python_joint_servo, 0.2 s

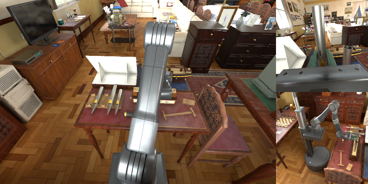R joints 14 51 105 -14 -64 6, 671 -170 275, 100 -3 -7, -3 -100 -2, 25. Torso joints 509. Base. Head 0 43. Camera -85 -1 796, 73 0 -68, 0 -100 0
arm.servo_j([0.246, 0.899, 1.840, -0.239, -1.109, 0.112])
arm.gripper.move(0.025)
torso.move(0.509)
base.move(0.000, 0.000, 0.000)
head.move(0.000, 0.751)

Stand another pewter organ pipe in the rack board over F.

arm.servo_j([0.279, 0.936, 1.816, -0.238, -1.192, 0.094])
arm.gripper.move(0.001)
